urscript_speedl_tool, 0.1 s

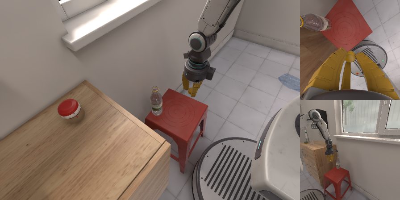R 138 518 430, 0 100 0, 87 0 49, 28. Camera 1211, -7 80 60, 100 9 0

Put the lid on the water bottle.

speedl(in_tool([0.174, -0.156, -0.017, -0.01, -0.04, -0.23]), a=5)
rq_move(245)
